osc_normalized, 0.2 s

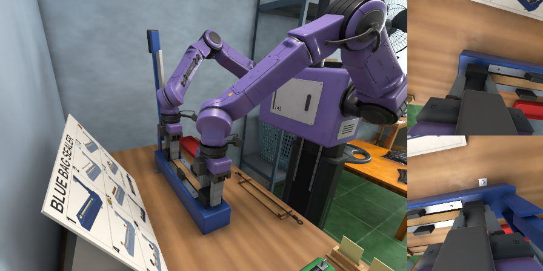R 550 -155 885, 1 0 -100, 0 -100 0, 42. L 547 119 884, 1 -1 -100, 1 -100 1, 41. Base. Camera 788 493 1231, -46 -81 -37, -87 49 3

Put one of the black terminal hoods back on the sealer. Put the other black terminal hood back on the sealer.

[0.002, 0.001, 0.002, 0.000, 0.000, 0.000, -0.14, 0.001, 0.000, -0.002, 0.000, 0.000, 0.000, -0.15, 0.000, 0.000, 0.000]
